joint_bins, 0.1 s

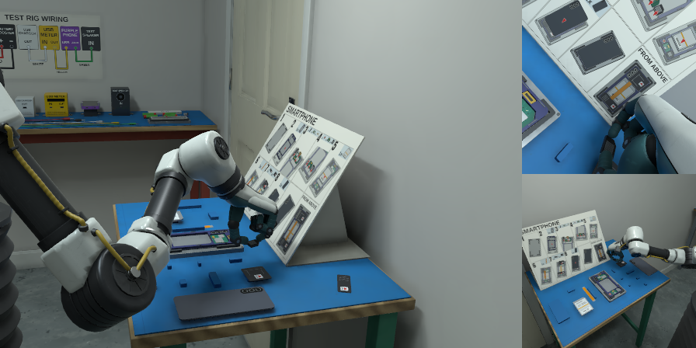R joints 5 38 115 10 -89 46, 438 -443 49, -3 -6 -100, 80 -60 1, 10, tips 18 29 107, 18 63 108, 6 45 62, -10 43 56, -22 42 51. Torso joints 320. Base. Camera -452 -801 480, 89 35 -28, 38 -93 4

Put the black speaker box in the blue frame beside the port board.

131 122 128 123 125 124 0 128 128 128 128 128 128 128 128 128 128 128 128 128 128 128 128 128 128 128
